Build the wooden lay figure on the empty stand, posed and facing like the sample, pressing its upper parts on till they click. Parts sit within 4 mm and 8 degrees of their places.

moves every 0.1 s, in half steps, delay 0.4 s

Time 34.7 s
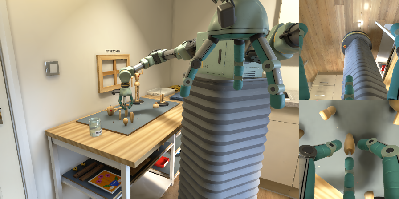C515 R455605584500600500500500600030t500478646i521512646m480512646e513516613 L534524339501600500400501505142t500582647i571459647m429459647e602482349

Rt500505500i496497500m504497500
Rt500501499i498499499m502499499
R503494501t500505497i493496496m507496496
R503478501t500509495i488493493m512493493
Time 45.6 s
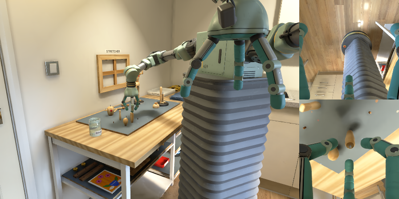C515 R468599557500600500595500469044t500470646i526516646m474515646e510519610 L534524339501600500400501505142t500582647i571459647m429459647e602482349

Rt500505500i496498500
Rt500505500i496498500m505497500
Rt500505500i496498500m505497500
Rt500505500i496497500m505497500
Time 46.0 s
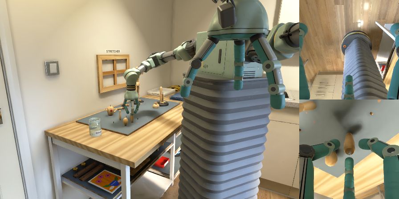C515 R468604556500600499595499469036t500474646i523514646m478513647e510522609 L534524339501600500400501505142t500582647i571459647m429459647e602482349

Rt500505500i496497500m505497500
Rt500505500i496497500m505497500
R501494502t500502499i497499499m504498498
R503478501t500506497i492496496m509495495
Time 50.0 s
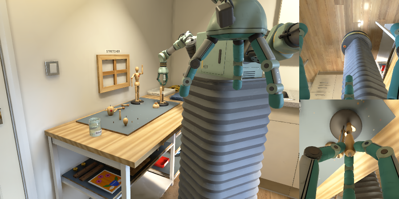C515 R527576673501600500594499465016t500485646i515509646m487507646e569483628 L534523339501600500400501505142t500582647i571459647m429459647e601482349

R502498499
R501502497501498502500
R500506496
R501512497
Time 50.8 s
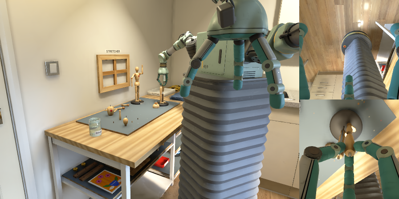C515 R527577673500600500594500465016t500485646i515509646m487507646e569484628 L534523339501600500400501505142t500582647i571459647m429459647e601482349

R503516501
hold
hold
hold
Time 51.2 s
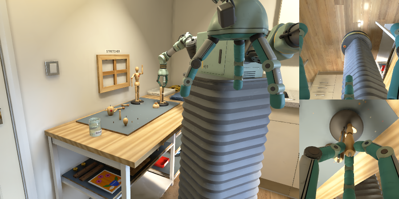C515 R527580673500600500594500466016t500485646i515509646m487507646e568485628 L534523339501600500400501505142t500582647i571459647m429459647e601482349

hold
R502498499t500505498i493496497m506496497
R502500499t500499500i499500500m501500500
Rt500499500i501501500m499501500
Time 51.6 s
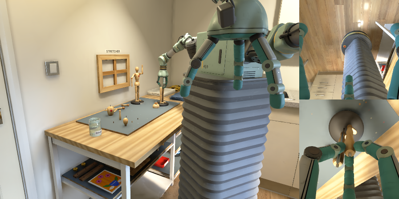C515 R527582673500600500594500466016t500485646i515509646m487507646e568487628 L534523339501600500400501505142t500582647i571459647m429459647e601482349

R502498499t500498500i502501500m498501500
R502482499t500497500i503502500m497502500
R502458499t500492500i507504500m492505500
R503424498500502500500t500484500i514508500m485508500e518460491
R505402490500504500500t500478500i519511500m480511500
R507406458501518502500t500477500i520511500m479512500
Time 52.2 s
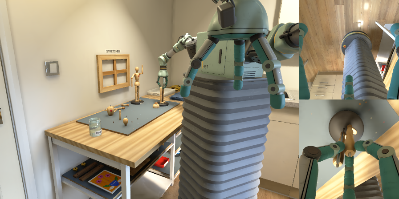C515 R527582673500600501594500466021t500482646i517510646m485509647e568487628 L534523339501600500400501505142t500582647i571459647m429459647e601482349

R511430421504534502500i513507500
R509468387505548504500
R506500370505558504500
R496534369504564507500e522464482
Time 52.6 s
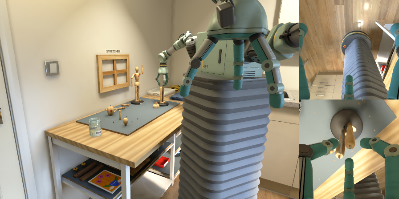C515 R526574672500600500594500465051t500466647i530517647m472516647e570482627 L534523339501600500400501505142t500582647i571459647m429459647e601482349

R482560380502568508500e493490497
R467586399502570508500e468518512
R455602417502568508500
R449612430502566508500
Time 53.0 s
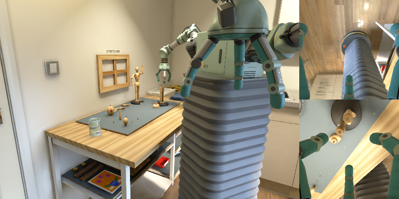C515 R528567657499600504582503443081t500451647i542524647m458524647e578469622 L534523339501600500400501505142t500582647i571459647m429459647e601482349

R445616440502564508500
R446614453502560508500
R451608469502554508500
R463590504501540506500
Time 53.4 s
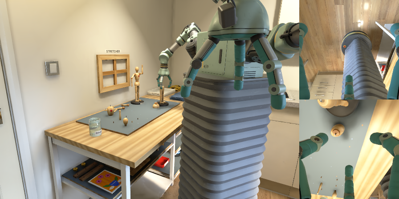C515 R524578643497600506561507421081t500451647i542524647m458524647e574470623 L534524339501600500400501504142t500582647i571459647m429459647e601482349

R474570534e457562510
R484550554501512502500e466550506
R491534555
R496520540
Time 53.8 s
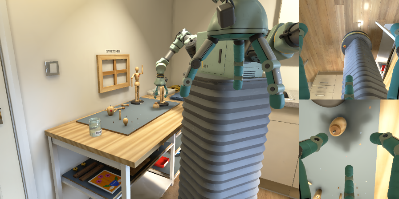C515 R516595635496600509533509406081t500451647i542524647m458524647e561481627 L534524339501600500400501505142t500582647i571459647m429459647e601482349

hold
hold
hold
hold
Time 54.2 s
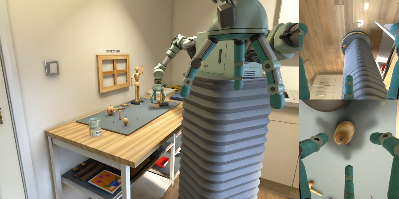C515 R512605640496599509523510403081t500451647i542524647m458524647e555489628 L534523339501600500400501505142t500582647i571459647m429459647e602482349

hold
R503510501t500504500i496498500m504498500
R504522502t500505500
R502540503t500505500i496498500m504498500
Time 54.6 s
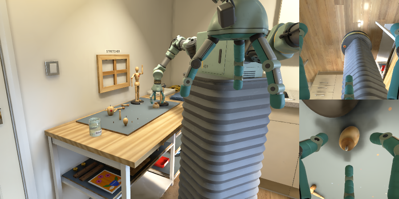C515 R511607643495599510523510403081t500451647i542524647m458524647e554491628 L534523339501600500400501504142t500582647i571459647m429459647e602482349

R501550506t500505500i495498500m504497500
R499548505t500505500i495498500m504497500
R500538504502498499500t500505500i495498500m505497500
R501522502t500505500i496497500m505498500
Rt500505500i496497500m505498500
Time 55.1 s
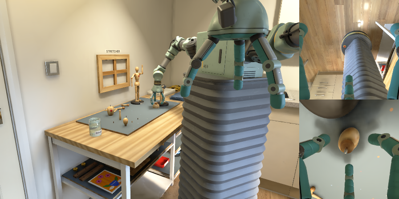C515 R512610643495599509523510403073t500456647i539522647m461522647e551494628 L534523339501600500400501505142t500582647i571459647m429459647e602482349

R503502501500500500500t500505500i496497500m505497500
Rt500505500i495497500m505497500
Rt500505500i495497500m505497500
Rt500505500i495497500m505497500
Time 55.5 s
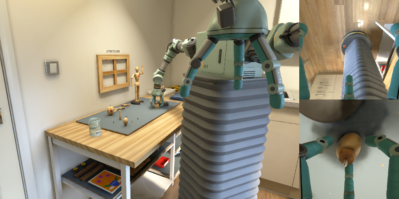C515 R511617644496599510524511403060t500462647i533519647m467519647e547497628 L534523339501600500400501505142t500582647i571459647m429459647e602482349

Rt500505500i495497500m505497500
R502494499t500501500i499499500m501499500
R503480493t500507497i490494496m510494496
R505460485t500515494i480489491m519489491
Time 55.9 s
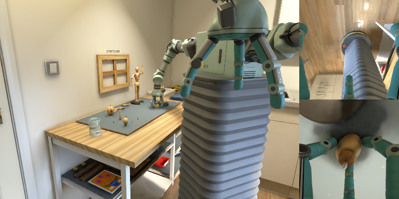C515 R511617644496599510523510403048t500469647i528516647m472516647e547497628 L534523339501600500400501505142t500582647i571459647m429459647e602482349

R508438463t500520492i474486487m526485487
R513422443e554446500
R522406435507500496500t500519492i476486488m524486488e556434496
R534396444517500490500e551430492
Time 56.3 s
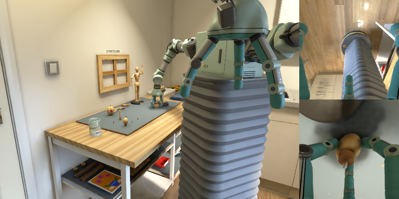C515 R512615643496599510523510403043t500471646i526515646m474515647e548496628 L534523339501600500400501504142t500582647i571459647m429459647e602482349

R552390473531500481500
R567386506544500471500
R577386531552500466500
R581388545557500463500
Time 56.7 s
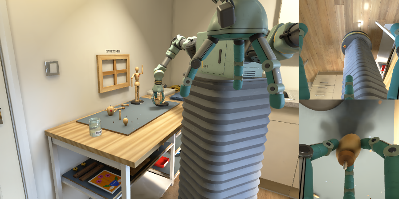C515 R514603635498599512524512404042t500472646i525515646m475515646e556486628 L534523339501600500400501505142t500582647i571459647m429459647e602482349

R582390546557500463500
R579396546555500464500
R567412537545500470500
R551432530535500477500
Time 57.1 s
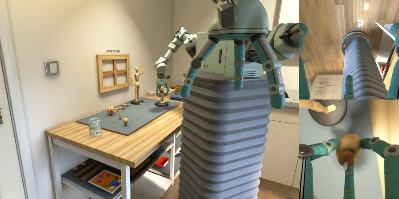C515 R524588637510594532526529408042t500472646i525515646m475515646e559477626 L534523339501600500400501505142t500582647i571459647m429459647e601482349

R533456520523500484500
hold
hold
R504496502502500499500
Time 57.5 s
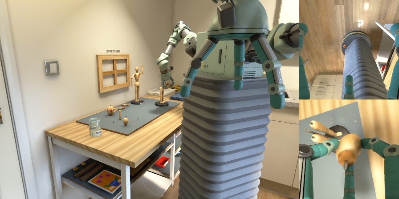C515 R536571645526577558534549420042t500472646i525515646m475515646e556465621 L534524339501600500400501505142t500582647i571459647m429459647e601482349

hold
hold
hold
hold
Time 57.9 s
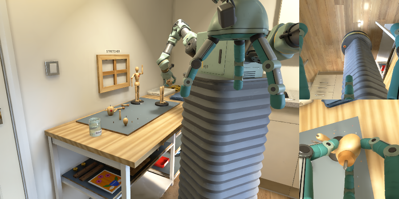C515 R538568647529573562536552422042t500472646i525515646m475515646e554464621 L534524339501600500400501505142t500582647i571459647m429459647e602482349

R504500500
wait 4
R499496505499512510500m523485488
R496494512501526521500
R492492521501546537500
R487490529499564549500
R484490535499578557500
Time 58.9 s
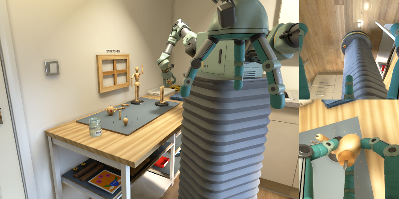C515 R539569647529573562536552422042t500472646i525515646m475515646e554464621 L534523339501600500400501505142t500582647i571459647m429459647e602482349

R483488538498586562500
R482490539499590561500
R482488539498594559500e566542512
R482488539498596555500i477485488e557548513
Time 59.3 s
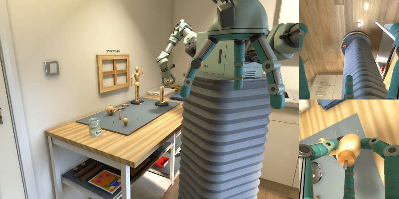C515 R537568649529578555506556417042t500472646i525515646m475515646e562465622 L534524339501600500400501505142t500582647i571459647m429459647e602482349

R482488539496598551500
R482490539493600546500
R482490539491602543500
R482490539490604538500
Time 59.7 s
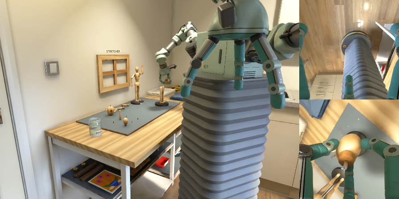C515 R534567654526587543458550424042t500472646i525515646m475515646e570469623 L534523339501600500400501504142t500582647i571459647m429459647e602482349

R482488539490606534500
R482488539490606530500
R482490539488606526500e482544513
R483498538486604523500e478550513
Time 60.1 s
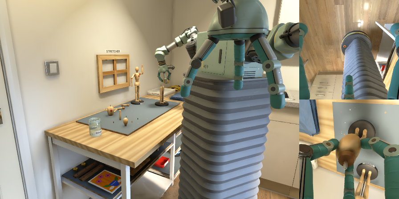C515 R530566660521595525412529463042t500472646i525515646m475515646e577478625 L534523339501600500400501505142t500582647i571459647m429459647e601482349

R484508535485598521500
R488526526488574514500
R493538516492548510500
R498534508
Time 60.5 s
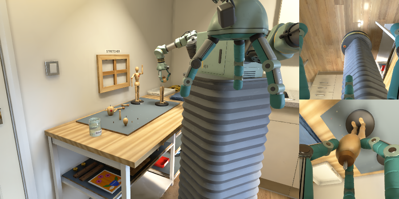C515 R527565665516598510402515509042t500472646i525515646m475515646e576482627 L534523339501600500400501505142t500582647i571459647m429459647e601482349

hold
hold
hold
hold
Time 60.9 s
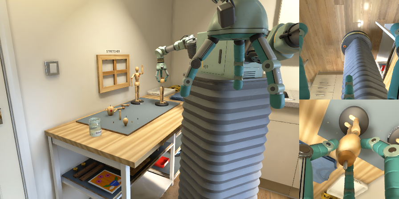C515 R524569669508600497415509551042t500472646i525515646m475515646e572491629 L534523339501600500400501505142t500582647i571459647m429459647e601482349

R503500498
R502502496500502500500
R503506498
R502512499
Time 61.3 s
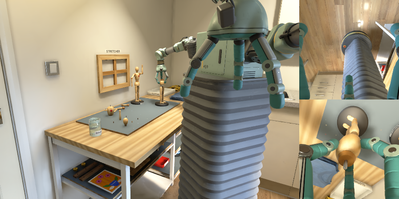C515 R524571670508600497416508553042t500472646i525515646m475515646e572492629 L534523339501600500400501505142t500582647i571459647m429459647e601482349

R502516499
R502520499
R502522499
R502524499
R503522501
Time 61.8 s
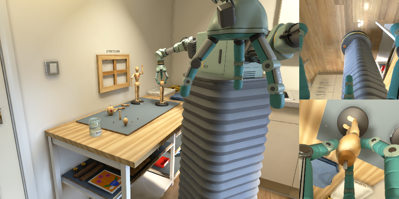C515 R524572670508600497416508554042t500472646i525515646m475515646e571493629 L534523339501600500400501505142t500582647i571459647m429459647e601482349

R504518500
R503510498
R503506498
R503502501
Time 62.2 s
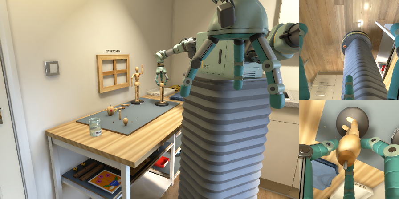C515 R524575670508600497416508554042t500472646i525515646m475515646e571494629 L534523339501600500400501505142t500582647i571459647m429459647e601482349

R503498501
hold
hold
hold
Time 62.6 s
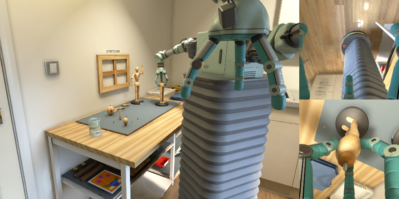C515 R524576669507600497416508554042t500472646i525514646m474515646e571495629 L534524339501600500400501504142t500582647i571459647m429459647e601482349

Rt500514495i483489492m518488492
Rt500505499i494496498m506496498
R504502500t500499500i501500500m499500500
R504498500t500498500i502501500m498501500
R504482500t500497500i502501500m498501500
R502456499500498500500t500496500i503502500m497502500
R496422493500494500500t500488500i510506500m490506500e507462496
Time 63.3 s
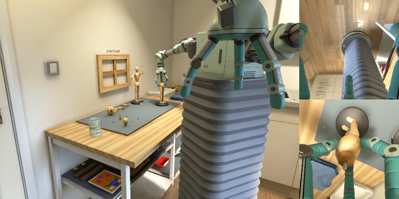C515 R524576670508600497416508554043t500471646i526514646m474515646e571494629 L534523339501600500400501505142t500582647i571459647m429459647e601482349

R485402486498486501500
R454422462498466501500m493504500
R424462440498442501500t500497500
R400500423498424504500
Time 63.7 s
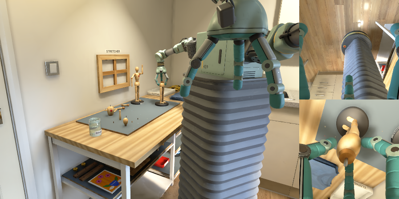C515 R524572670508600497416508553055t500464646i531517646m469518647e571492629 L534523339501600500400501505142t500582647i571459647m429459647e601482349

R387522414498416504500
R384532411498414504500e430520505
R385534410497414502500e422526503
R385534410497412502500e418532500
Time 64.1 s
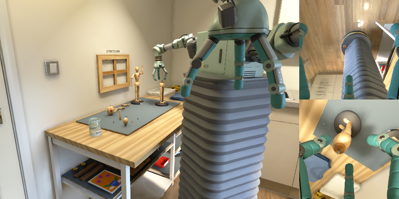C515 R515563662508600498406508532071t500457646i537521646m462522646e568487628 L534524339501600500400501504142t500582647i571459647m429459647e601482349

R387534409497412502500
R384534409498412504500
R384536409498412504500
R384536409496412505500
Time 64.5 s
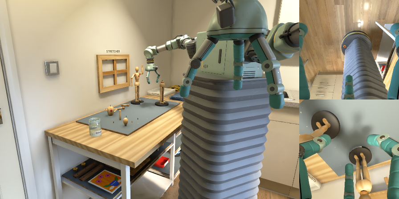C515 R497568649507600500401507487071t500456646i537521646m462522646e558490629 L534523339501600500400501505142t500582647i571459647m429459647e601482349

R384536409496414505500
R385534410497414502500
R385534410498414504500
R385534410498412504500
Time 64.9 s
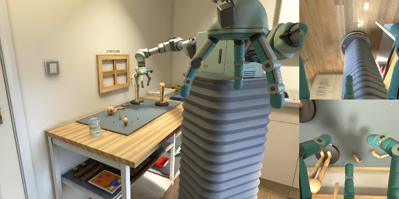C515 R479574635506600501417505444071t500456646i537521646m462522646e543494627 L534523339501600500400501505142t500582647i571459647m429459647e602482349

R385534410498412504500
R385534410498412504500
R385536410498412504500
R384534409498412504500
